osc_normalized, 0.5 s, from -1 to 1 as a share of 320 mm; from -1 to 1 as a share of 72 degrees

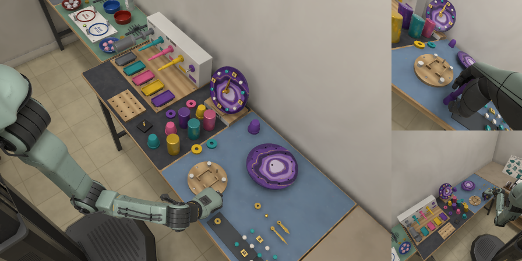R 451 -308 62, 11 0 -99, 99 5 11, 34, tips 19 30 148, 30 83 150, 8 83 150, -13 48 80. Base. Camera 131 -614 1210, 36 44 -82, 78 -63 1

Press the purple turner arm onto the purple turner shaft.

[0.000, 0.000, 0.000, 0.000, 0.000, 0.000, 0.71, 0.000, 0.019, 0.000, 0.000, -0.033, 0.000, 0.000, -0.031, 0.000, 0.000, 0.000, 0.000, 0.000, 0.000, 0.000]
